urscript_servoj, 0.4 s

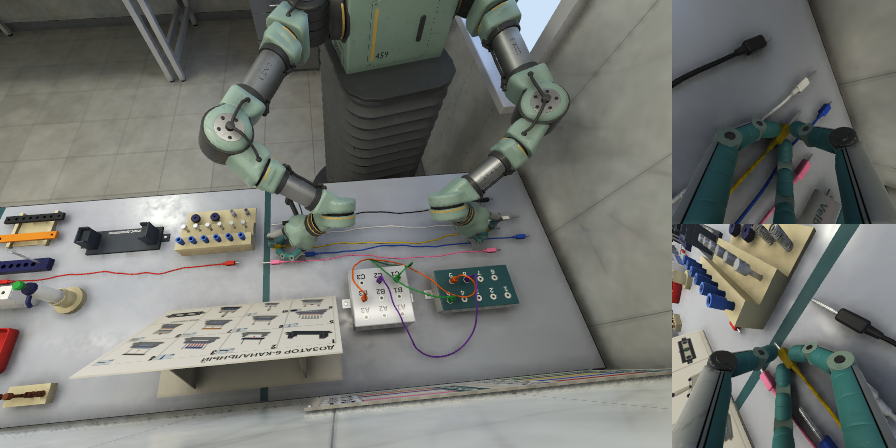R joints 86 43 -121 101 111 -126 29, 431 -426 15, -14 -69 -71, 13 70 -71, 15, tips 0 -17 145, 13 7 144, -13 6 144. L joints 81 4 -112 72 117 -134 24, 539 148 15, 10 70 -71, 11 70 70, 14, tips 0 16 145, 13 -6 144, -13 -6 144. Torso joints 349. Base. Camera 784 -354 777, -44 12 -89, 27 96 0
servoj([1.5034, 0.7592, -2.1139, 1.7561, 1.9381, -2.1948, 0.4974]) # right
rq_move(229) # right
set_thumb([0.000, -0.017, 0.145]) # right
set_index([0.013, 0.007, 0.144]) # right
set_middle([-0.013, 0.006, 0.144]) # right
servoj([1.4077, 0.0671, -1.9605, 1.2653, 2.0491, -2.3407, 0.4185]) # left
rq_move(231) # left
set_thumb([0.000, 0.016, 0.145]) # left
set_index([0.013, -0.006, 0.144]) # left
set_middle([-0.013, -0.006, 0.144]) # left
set_torso([0.349])
set_base([0.000, 0.000, 0.0000])

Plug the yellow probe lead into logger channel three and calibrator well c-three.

servoj([1.5022, 0.7585, -2.1132, 1.7551, 1.9357, -2.1941, 0.4950]) # right
rq_move(255) # right
set_thumb([0.000, 0.001, 0.135]) # right
set_index([-0.010, -0.005, 0.129]) # right
set_middle([0.011, -0.006, 0.128]) # right
servoj([1.4053, 0.0661, -1.9585, 1.2597, 2.0442, -2.3394, 0.4123]) # left
rq_move(250) # left
set_thumb([0.000, -0.003, 0.134]) # left
set_index([-0.011, 0.006, 0.128]) # left
set_middle([0.011, 0.006, 0.128]) # left
set_base([0.000, 0.000, 0.0001])
